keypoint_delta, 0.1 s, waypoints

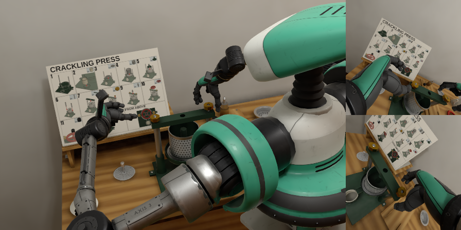R 69 716 1121, 1 100 -1, -69 1 73, 71, tips 15 3 125, 24 90 126, 7 90 126, -10 40 63, -22 40 56. L -196 655 1010, 67 42 61, 67 0 -74, 53, tips 14 -13 125, 23 -80 126, 6 -81 126, -10 -40 66, -21 -39 60. Base. Camera 977, -4 56 83, 100 7 0

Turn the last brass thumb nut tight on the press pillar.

R500499500509501491492501509t500493500i500506500m500507500r500500502l501500503 L500501500503498497496498503t500500500i500500500m500500500r500500500l500500500 B500500499
